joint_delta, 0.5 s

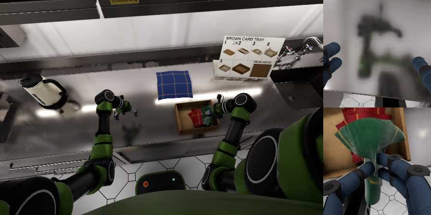R joints 35 -5 113 44 -111 76, 424 -356 158, 21 -4 -98, -16 -99 0, 0, tips 0 -11 145, 12 5 147, -12 7 147. L joints -1 10 85 38 -93 94, 529 151 82, 0 4 -100, 0 -100 -4, 100, tips 0 59 146, 12 -58 147, -12 -58 147. Torso joints 839. Base. Camera 98 -10 927, 48 -7 -88, -15 -99 0

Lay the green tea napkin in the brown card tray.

R464526454491510503499t500530481i500476486m500475486 L500500500500500500501t500500500i500500500m500500500 B500500500
